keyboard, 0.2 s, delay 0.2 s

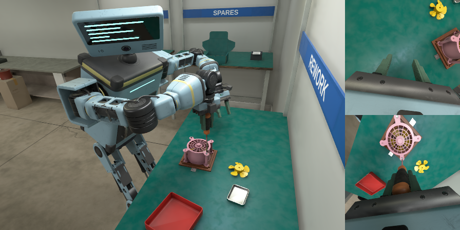R 117 519 821, 3 100 -7, 86 1 52, 29. L 252 625 1105, 22 87 -43, -89 0 -46, 55. Base. Camera 751, -3 49 87, 100 6 0

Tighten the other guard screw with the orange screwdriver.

R> f1 w1 q24 x29
